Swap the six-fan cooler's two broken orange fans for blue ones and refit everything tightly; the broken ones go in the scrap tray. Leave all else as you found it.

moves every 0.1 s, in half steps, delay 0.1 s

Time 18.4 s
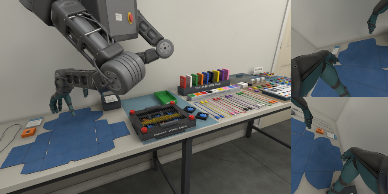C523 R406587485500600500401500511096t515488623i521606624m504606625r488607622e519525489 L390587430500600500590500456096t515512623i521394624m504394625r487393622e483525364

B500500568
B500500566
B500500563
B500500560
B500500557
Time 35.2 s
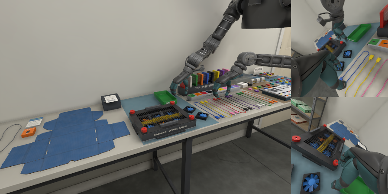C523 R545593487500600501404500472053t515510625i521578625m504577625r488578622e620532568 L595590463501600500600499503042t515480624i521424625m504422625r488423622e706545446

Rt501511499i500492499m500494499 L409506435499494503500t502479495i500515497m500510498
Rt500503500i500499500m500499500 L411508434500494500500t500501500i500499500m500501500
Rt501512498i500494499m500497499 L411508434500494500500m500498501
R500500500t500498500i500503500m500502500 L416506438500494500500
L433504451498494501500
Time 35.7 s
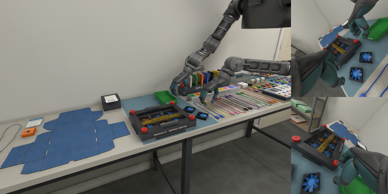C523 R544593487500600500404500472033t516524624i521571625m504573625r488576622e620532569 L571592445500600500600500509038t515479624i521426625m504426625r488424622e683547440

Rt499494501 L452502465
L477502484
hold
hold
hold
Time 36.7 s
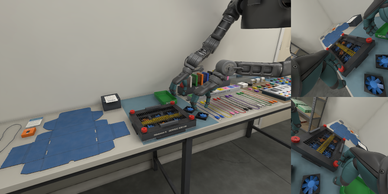C523 R539593485500600500404500472042t515518625i521575625m504575625r488576622e612532566 L557593437500600499599500511042t515482624i521425625m504425625r488424622e669547436

B522505500
L507504500502500499500
R508504507500500500500
hold
hold
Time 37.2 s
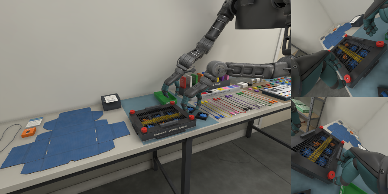C523 R532593483500600500404500472042t515518625i521575625m504575625r488576622e607533564 L549593435500600500599500511042t515482624i521425625m504425625r488424622e664547434

R497500499
hold
hold
hold
hold
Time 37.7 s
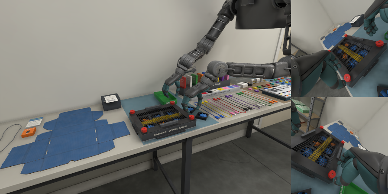C523 R531593482499600500404499472042t515518625i521575625m504575625r488576622e607533564 L549593434500600500599500511042t515482624i521425625m504425625r488424622e664547434

hold
R500526500t500505500i500496501m500496501r500495500e490492499 L501526502t500495500i500504500m500505500r500505500
R499548498e482484497 L499552503
R498552501t500502500i500499500m500499500e480484493 L500558504i500504500
R500542504t501510498i500495499m500497499e485488497 L502546511t501491498i500504499m500502499
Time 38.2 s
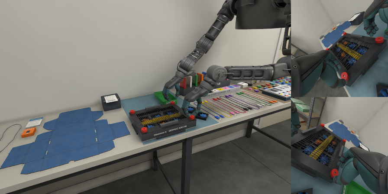C523 R531601482500600500404500472034t515522625i521572626m504572626r488571622e604530563 L549601435500600500599500511033t515477624i521428625m504429625r488429622e664547435

R507526528t500501500i500499500m500498500e490500534 L513528546t500501500i500500501
R517510546i500499500e499512558 L522512575t500492498i500504499m500503499e521508532
R523504512e505508520 L521504536t499503501i500500501m500500501e519500501
R527502450e500490463 L516504463
R528498408e490474432 L514500409i500498500r500504499
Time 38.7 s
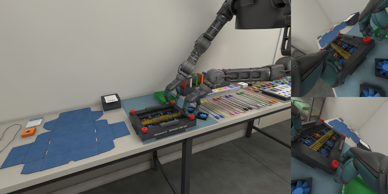C523 R534604485499600501404500473034t515524624i520575626m504570626r488571622e603530566 L552604442499600501599501510029t515475624i521430626m504430625r488424622e667548437

R525498407e487464426 L510500402m500499500r499507499
R486500452i500497500e475452441 L481502435r500503499
R439500506e466446462 L442502480i499505499r500501500
R422494561e463470524 L440498544i500502500r500499500
R456496588e471500582 L477498585
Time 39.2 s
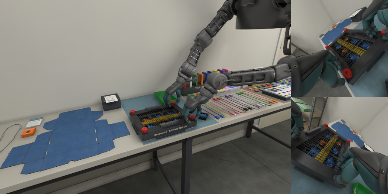C523 R527603477500600500404500472033t520522625i521570626m504570626r488571622e596520556 L544604432500600500599500511034t511478624i521430625m504429626r488430621e659546433

R518504582e486520603 L532502595t504498500
R547506565t490503500e500522588 L556502588t515498501
R542502513t488505499 L542500524t513494500
R538498434t497502500 L523498440t503498500
R530496400t499500500 L512496401t499500500
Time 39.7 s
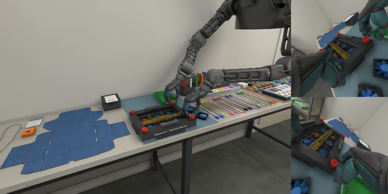C523 R534604485499600501404500473033t514524624i520574626m504570626r488571622e596524568 L552604443499600501600501510031t518476624i521430625m504429626r489423622e667548437

R526498409 L508500403i500499500
R487502454 L480504438
R437502507t501500500m500499499 L444502479i499505499
R427498561e479486524 L441496541t499500500i500502500
R461498588e474504582 L476498583
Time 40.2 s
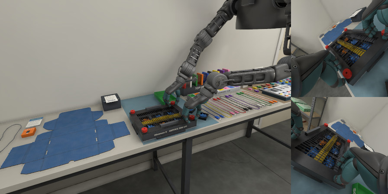C523 R527603479500600499404500472033t524522625i521570626m504570625r488571622e596520556 L544604433500600499599500511035t507479624i521430625m504429626r487429621e659546433

R518504582e486518603 L532504595
R547504565503500501500t489502499 L555502591t514497501
R545502513t487505499 L543500526t513493501
R537500437t497501499 L524498442t503498500
R531498401 L513496398t499500500
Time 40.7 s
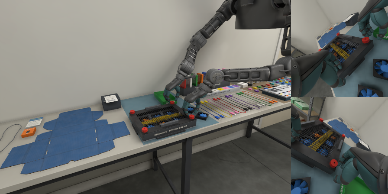C523 R534604482499600500404499473033t514524624i520574626m504570625r488571622e596524568 L552604440499600501600501510032t517476625i521430625m504428626r488425622e667548436

R526498409t502500500 L507500401
R487502454 L480504438m499504499
R439502506 L444504479
R427498561e474480522 L442498543
R459496581e469494574 L475498577
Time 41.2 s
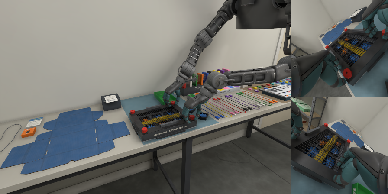C523 R527603477500600499404500472032t520522624i521570626m504570625r488571622e596520557 L544604431500600500599500511034t512479624i521430625m504430625r487429621e659545433

R509504552t495501500e485506562 L518502552
R528504521t490499501 L532502516t513496501
R522502506t486500500 L522500494t515493500
Rt487503499
R503500494t494502499 Lt500499500
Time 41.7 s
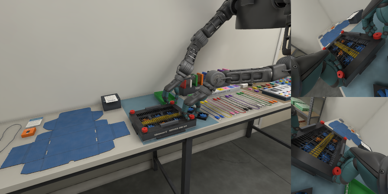C523 R531603482500600500404500472032t514523624i521570626m504570625r488571622e595521564 L549604436500600500599500510032t519476624i521430625m504430625r487429621e663546434

R502502499t499501500 Lt496500500
Rt503500500
Rt503500500 L501500497t497500500
Lt497500500
Rt502500500
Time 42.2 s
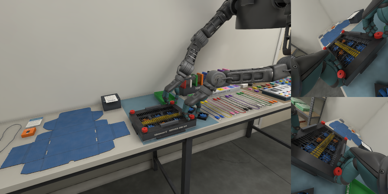C523 R531604482500600500404500472032t514523624i521570626m504570625r488571622e595521564 L549604435500600500599500511032t515477624i521430625m504430625r487429621e663546434

R507500517 L508500526t500499500
R519500545 L522500570t501500500
R527500538 L527502563
R528502484 L520502495t501500500
R529500426 L517502430
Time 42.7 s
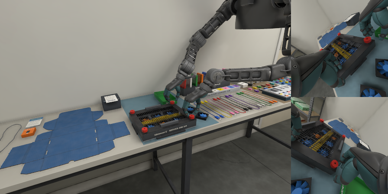C523 R535604486499600501404499473034t515523624i519575626m504570625r488571622e595523571 L552604442499600501599501510032t515477624i521430625m504430625r488423622e667548437

R532498400i501497499 L517500402r500507499
R511500424 L500502417m500503499r500508499
R462502474 L461506453m500505499r500502500
R431500533i500501500r500496499e483478491 L441502509i499506499m500501500r500499500
R438496580e472492555 L454496568i500501500
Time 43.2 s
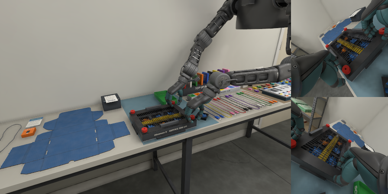C523 R528603478500600499404500472034t519521625i521570625m504570625r487571622e596520556 L545604432500600500599500511034t511479625i521430625m504430625r488430621e661545431

R488502588e478510594 L505500592
R535504577t490504499 L546502596t510495500
R547502537t489506499 L548502555t511492500
R546500460t497502500 L534500471t502498500
R534498411 L518498411
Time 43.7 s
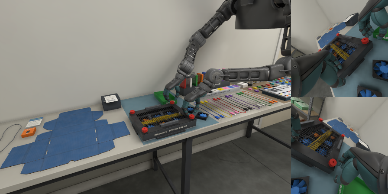C523 R535604488499600501404500472032t514524624i520572625m504570625r487571621e595523571 L553604445499600501599500510031t517476624i521430625m504430625r489426622e667548437

R529496402t501499500i501498500 L513498398t498501500
R512500421 L499502415r499507499
R463504473 L461506453m500505498r500502500
R429502534 L440502512i499505499m500501499
R438496580e472492555 L454496568r500499500
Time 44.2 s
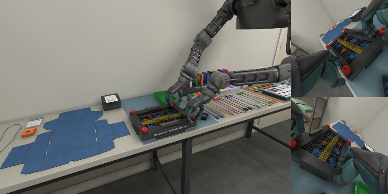C523 R529603476500600500404500472032t516523624i521570625m504570625r487571622e597520556 L546604430500600500599500511032t514477624i521430625m504430625r488430621e661545431

R490500587 L505500592
R535504577t490503500 L546502596t509496500i500499500
R546502536t489506499 L549500557t511492500
R546500460t497502500 L536500470t503498500
R535498413t501500500 L517498414t500499500
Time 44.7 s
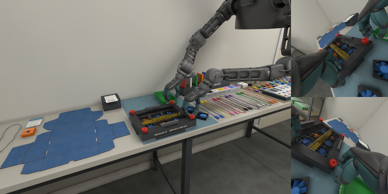C523 R535604487499600501404500472032t513524624i519572625m504570625r487571621e595524571 L553604445499600501599501510031t516476624i521429625m504430625r489425622e667548437

R530496404 L511500399t499501500r499504500
R513502423 L499502415m500501500r499507499
R462506478i501498500 L462504455m500503500r500502500
R426502540e483478491 L438500517i500503500
R436496581e472492555 L452498569
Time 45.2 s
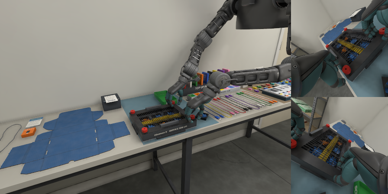C523 R529603476500600500404500472032t516523624i521570625m504570625r487571622e596520556 L546604431500600500599500511033t515477624i521429625m504429625r488430622e661545431

R491500584i500501500 L505502589
R538506577t492505499 L547502597t509496501
R550502531t494508499 L552502567t518497502
R545502462t499502500 L536500474t506497500
R531498410 L516498412t500499500
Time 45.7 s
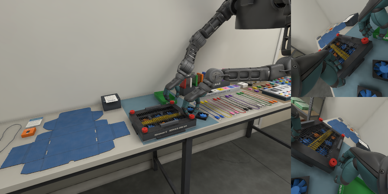C523 R535604487499600501404500472033t514524624i520574626m504570625r487571621e596524571 L553604445500600501600500510032t517477625i521430626m504430625r490427622e667547436

R528496405 L512498396t498500500
R517502442i500492499 L508500405r495504499
R484504509e489490504 L490504478m499506498
R459506561i500499500 L473506534i499506499
R466502550 L476502535i499505499
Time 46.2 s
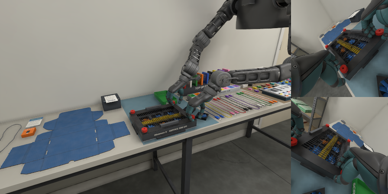C523 R532603483500600500404500472032t515523624i521570625m504570625r487571622e596522564 L549604437500600501599500510032t515476625i521430625m504430625r487430621e665546432

L498500504i500502500r500499500
R504500491 Li500499500
Li500499500
hold
hold
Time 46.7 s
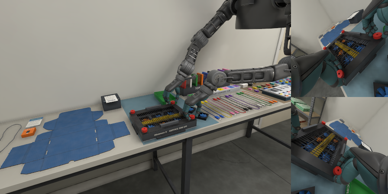C523 R532603482500600500404500472032t515523624i521570625m504570625r487571622e595522565 L550604436500600500599500511031t515476625i521430625m504430625r487429621e664546433

R501500497t500505500i500495500m500495500r500495500 L497500499t500494500i500505500m500504501r501505500
R499500498 L495500503
R499500498i500495500m500495500r500495500 Lt500494500m500505500r500505500
Rt500499500i500495500m500495500r500495500 Lt500500499i500505500m500506499r500505500
Ri500495500m500495500r500495500 Lm500506499r500505500
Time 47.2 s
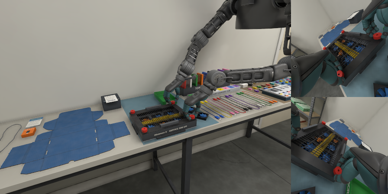C523 R532603482500600500404500472023t514526625i521564626m504564625r487564622e595522564 L549604436500600500599500511023t515473625i521436625m504435625r488435621e664546433

R499500498500498500500i500499500m500495500r500495500 L497500499500496500500i500505500m500501500r500505500
R500500500500484500500i500501500m500495500r500495500 L499500498500484500500i500505500m500499500r500505500
R502500499500470500500m500495500r500495500 L502500499500470500500t500499500i500505500r500505500
R501500502500464500500t501505499i500497499m500500499 L500500500500464500500t500497500i500501500m500502500
R502500499500466500500t501510498i500494499m500500499 L502500499500464500500t501493499i500503498m500503499e495508531
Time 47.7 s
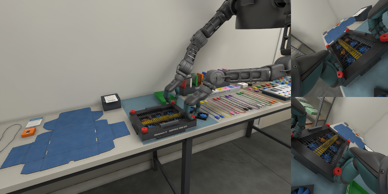C523 R532603482500600500411500455021t515525625i521563626m504559626r487557622e594521567 L549604436500600501596500528021t515474624i521440626m504436626r488443621e663548440

R502498499500478500500t501508499 L502498499497478499500t501489498i500505498m500504499e496502505
R502496499t500507499m500498500 L501496497497492499500t501491498
R502494499t499508498i499493498m500498499 L501494497t501493498m500505498e500496488
R501492497499500498500t499509498i499492498m500497499 L501492497t501492498i499506498m500506498
Rt499509498i499490497 L501492497t501491497
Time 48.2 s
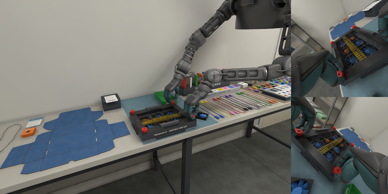C523 R532603482500600500415500447019t515527624i521564626m504559625r487556622e593520569 L549603436500600500592500538019t515472624i522440626m504436626r488443621e663548440

Rt500510497 Lt501490497i499507497
Rt500511497m501497498 Lt501492498i499505498
Rt502512497 Lt500494499i500504499m501504498
hold
Ri500491497m500497499 L500500500
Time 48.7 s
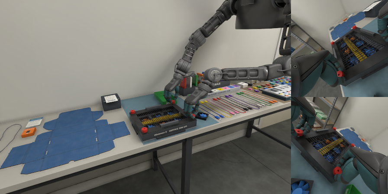C523 R532602482500600500415500447019t514527624i521563626m504559624r487556622e593520569 L549602436500600500592500538019t516472624i521441625m504437625r488443621e663548439

R504486502500502500500 L503486501
R507464505500506500500 L507464500500502500500
R517462509500518500500 L525464507500506500500
R531482517500534500500e504510523 L549490513500512500500
R545504522500546500500 L572522521502516499500
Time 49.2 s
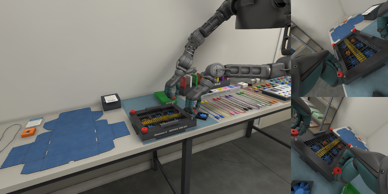C523 R536596484500600500409500458018t514527624i521562626m504559625r487556622e592521574 L554597437500600500594500534019t515473624i522441625m504437625r488443621e669548437

R550518527500550500500 L580544523500518500500
R549524525500550500500 L569558520500516500500
R547526526500550500500 L553568516500512500500
R547528526502550499500 L533564509500508500500
R546528527502550499500 L514550504
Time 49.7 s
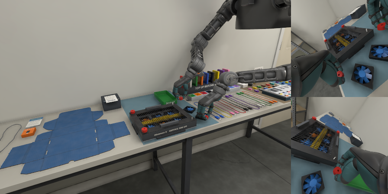C523 R549602491500600499400500504018t514527624i521562626m504559625r487556622e601529574 L570612442500600500598500522019t515473624i522441625m504437625r488443621e683546436

R544534523500546500500e528522481 L503532501
R537546520501538502500t503512497i499491497m500498500 L500516500
R527552514503528501500 L500506500
R515546505 Lt500492498
R504530502500504500500t502508499i499492498m500499500 Lt500491498
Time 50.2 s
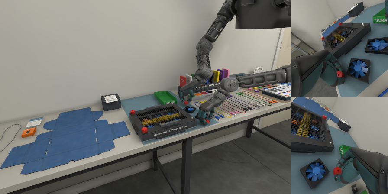C523 R557613495500600500406500533018t515527624i521563626m504559625r487556622e608534568 L571616442500600500598500522018t515473624i522441625m504437625r488443621e683547437

R499516503 Lt500489497i499504498m500504498
R500506500t501508498 Li499505498
Lt500489497
Lm500505499
hold
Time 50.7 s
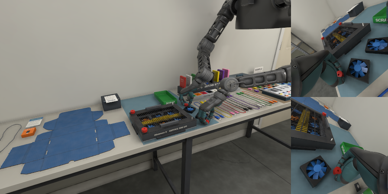C523 R557615495500600500406500533019t515527624i521563626m504559625r487556622e609535568 L571616442500600500598500522018t515472624i521441625m504437625r488443621e683547437

hold
Rt500504499i500496499 Lt500495499i500503499m500502499
Rt500501500i500501500m500499500 Lt500499500i501500500m500500499
Rt500498500i500502500m500502500r500502500 Lt500502500i500498500m500498500r500498500
Rt500496500i500504500m500505500r500505500 Lt500504500i500496500m500496500r500495500
Rt500490500i500511500m500515500r500517500 Lt500510500i500485500m500489500r500483500
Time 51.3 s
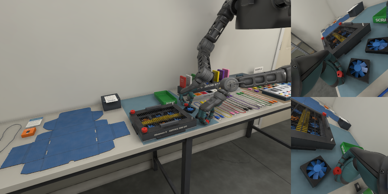C523 R557615495500600500406500533026t515523624i521566626m504562625r487560622e609535568 L571617442500600500598500522025t515475624i521438625m503434625r488440621e683547437

Ri500511500m500515500r500514500 Li500486500m500489500r500485500
Rt500496500r500513500 Lt500505500m500493500r500488500
Ri500502499 Lr500495500
Rm500501500
Rt500501500
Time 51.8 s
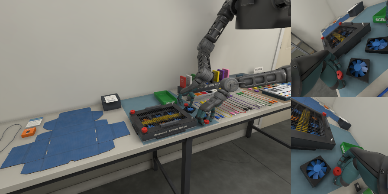C523 R557615495500600500406500533043t515518624i521575625m504576625r487576622e609535568 L571617442500600500598500522042t515482624i521425625m503425625r488425622e683547437

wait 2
R500484500 L500486500
R500454500 L500458500
R495424499e478488526 L497428499
R485406495500496500500e468480525 L489408497500502500500
R471400487500488500500e464474518 L475402493
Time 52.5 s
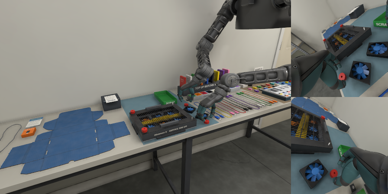C523 R556601495499600500405500532042t515518624i521575625m504576625r487576622e605532573 L570603442500600500598500521042t515482624i521425625m503425625r488425622e684546434

R455406478500482500500e460468507 L461404488500502500500
R438414473502476499500 L448412482500504500500
R428422468501472497500 L436420477502506499500
R424426465499470498500 L430424476502506499500
R423430466500468500500 L429426477500504500500
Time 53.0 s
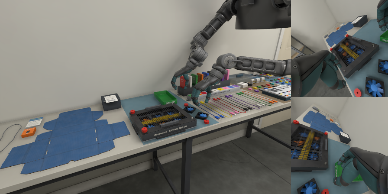C523 R542580488500600500401500513042t515518624i521575625m504576625r487576622e594523571 L558582437500600500598500518042t515482624i521425625m503425625r488425622e669545427

R423430466500468500500 L429426477500504500500
R423430463498468501500e465446476 L430426476500506500500
R424430465498470501500e467442475 L429426474500506500500
R426430469500470500500 L430430476500504500500
R437440472500474500500 L441440481500504500500
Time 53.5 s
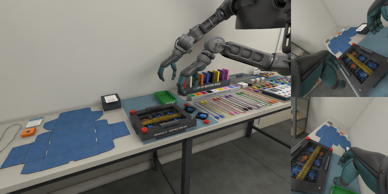C523 R522562479500600500401500484042t515518624i521575625m504576625r487576622e585508564 L539562431500600500599500513042t515482624i521425625m503425625r488425622e647539423

R455456478498480501500e480454477 L457454486
R474476487498488501500e483462491 L474472492500502500500
R489490497
hold
hold
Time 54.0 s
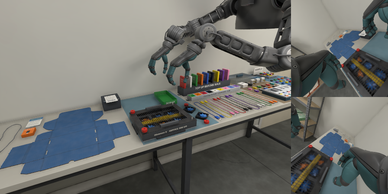C523 R513553475500600500404500472042t515518624i521575625m504576625r487576622e582501561 L530554428500600500599500511042t515482624i521425625m503425625r488425622e640536423

hold
hold
R500500500 B501500500
B508502500
B520505500
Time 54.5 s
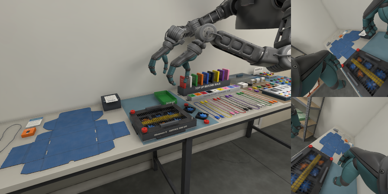C523 R513553475500600500404500472042t515518624i521575625m504576625r487576622e581501561 L531554428500600500599500511042t515482624i521425625m503425625r488425622e639536422

B535508500
L494496497 B547511500
B556512500
B559513500
B557513500
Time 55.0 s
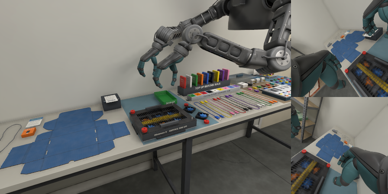C523 R488553466500600500404500472042t515518624i521575625m504576625r487576622e558501552 L506554419500600500599500511042t515482624i521425625m503425625r488425622e615536414

R501500497 B551512500
B542510500
B529506500
B514503500
hold
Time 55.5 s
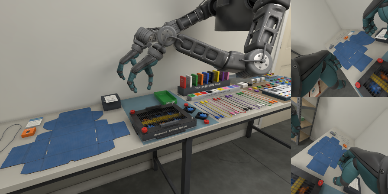C523 R469553459500600500404500472042t515518624i521575625m504576625r487576622e539501545 L486553412500600500599500511042t515482624i521425625m503425625r488425622e596536407

hold
hold
hold
hold
hold
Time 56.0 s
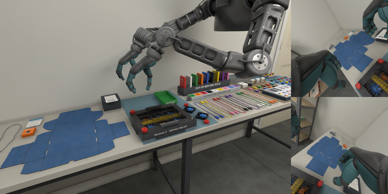C523 R470553459500600500404500472042t515518624i521575625m504576625r487576622e539501545 L487554412500600500599500511042t515482624i521425625m503425625r488425622e597536407

hold
R500502500 L500502500
R500508500e500508500 L500508500e500508500
R500520500e500522500 L500520500e500522500
R500534500e500536500 L500534500e500536500
R500546500e500542500 L500544500e500542500
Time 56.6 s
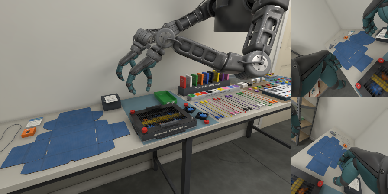C523 R469556459500600500404500472042t515518624i521575625m504576625r487576622e539505545 L487557412500600500599500511042t515482624i521425625m503425625r488425622e596540407

R500554500e502546499 L500554500e503546501
R500552500e502546499 L500554500e503546501
R500546500e500546500 L500546500e501544502
R500540500e500544500 L500540500e500542500
R500540500e500542500 L500540500e500542500
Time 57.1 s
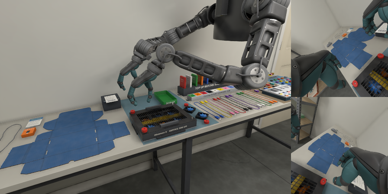C523 R469570459500600500404500472042t515518624i521575625m504576625r487576622e540517545 L487570412500600500599500511042t515482624i521425625m503425625r488425622e597552407

R500542500e500542500 L500542500e500542500
R500542500e500542500 L500542500e500542500
R500540500e500542500 L500540500e500542500
R500542500e500542500 L500542500e500542500
R500542500e500542500 L500542500e500542500
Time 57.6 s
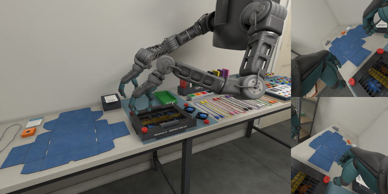C523 R469581459500600500404500472042t515518624i521575625m504576625r487576622e540529545 L487581412500600500599500511042t515482624i521425625m503425625r488425622e597563407

R500542500e500542500 L500542500e500542500
R500540500e500540500 L500540500e500542500
R500536500e498540501 L500536500e499540498
R500528500e498536504 L500528500e496538498
R500514500e497522502 L500514500e496524498
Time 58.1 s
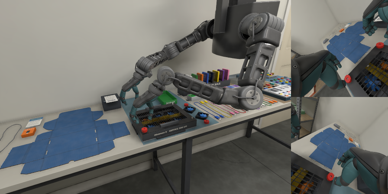C523 R470592459500600500404500472042t515518624i521575625m504576625r487576622e539539545 L487593412500600500599500511042t515482624i521425625m503425625r488425622e597574407

hold
hold
hold
hold
R500506500t500501500m500498500r500499500 L500506500t500499500m501501500r500501500
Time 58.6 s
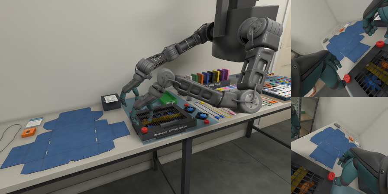C523 R469592459500600500404500472042t515518624i521575625m504576625r487576622e539540545 L487593412500600500599500511042t515482624i521425625m503425625r488425622e596575406

R503528501t500505500i500496500m500495500r500495500e499496503 L501528502t500495500i500504500m501505500r500505500
R505550501e497492499 L503550501
R505554504t500501500i500499500m500499500e498494497 L504554502r500503500
R504544507t501509498i500496499m500497499e500504500 L503544510t501491499i500504500m500502500
R510526529t501500500i501500500m500499500 L513526546t500499500i500501500m499500500
